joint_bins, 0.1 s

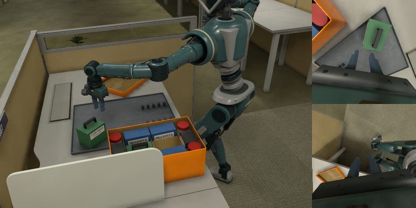R joints 130 76 -105 140 -67 98 -26, 274 -268 318, 1 0 -100, -100 0 -1, 26. L joints 82 97 -84 71 -88 88 70, 297 687 209, 0 -1 -100, 100 10 0, 32. Torso joints 397. Base. Camera -702 1358 949, 57 -62 -53, -75 -66 -4

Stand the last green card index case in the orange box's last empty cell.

128 128 128 128 128 128 128 60 128 128 128 128 128 128 128 75 128 128 128 127
